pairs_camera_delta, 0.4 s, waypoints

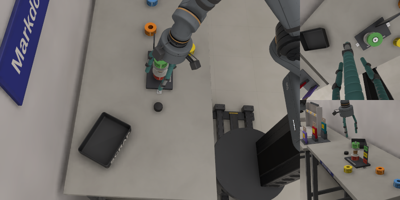R 34 -86 1041, -24 48 84, -8 -88 48, 80. Camera 1902, 2 -44 -90

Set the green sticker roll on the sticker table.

position x=-1 y=-41 z=+7 rotation rx=-11.1 ry=+1.8 rz=+23.5 grip=-1
